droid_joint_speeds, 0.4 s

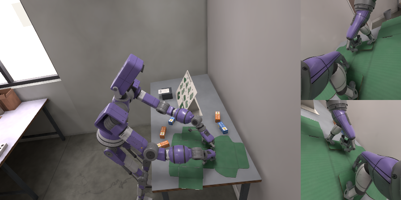R joints 63 13 -19 51 50 -56 -44, 642 -142 8, 6 5 -100, 74 66 8, 29, tips 15 16 107, 16 77 107, 6 43 74, -10 40 66. L joints 70 0 -37 43 44 -46 -26, 642 -20 8, 6 -6 -100, -73 67 -9, 29, tips 15 -16 107, 16 -78 108, 6 -44 74, -10 -40 66. Torso joints 467. Base. Camera 591 -1043 1226, -24 78 -58, 97 18 -17

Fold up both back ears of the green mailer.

[-0.01, 0.18, 0.03, 0.56, -0.09, -0.36, 0.37, 0.69, 0.000, 0.000, 0.000, 0.000, 0.000, 0.000, 0.000, 0.000, 0.000, 0.000, 0.000, 0.000, -0.04, 0.25, 0.01, 0.74, -0.19, -0.47, 0.43, 0.69, 0.000, 0.000, 0.000, 0.000, 0.000, 0.000, 0.000, 0.000, 0.000, 0.000, 0.000, 0.000, 0.000, 0.000, 0.000, 0.000]
